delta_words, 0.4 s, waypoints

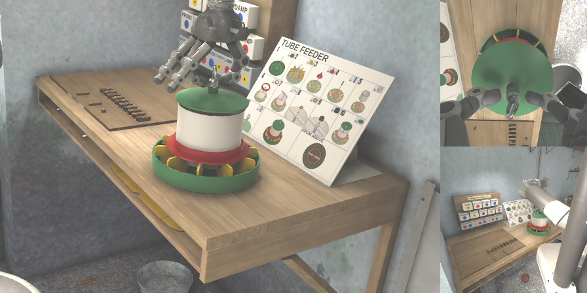R 20 373 1221, 0 100 0, -85 0 -53, 38, tips 0 -32 158, 30 124 157, 0 29 160, -30 124 157. Camera 1433, 4 40 92, 100 -10 0

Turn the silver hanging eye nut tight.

R right 1 up 2 near 1 ccw 50 open 1t500500500i500500500m500500501r500499501
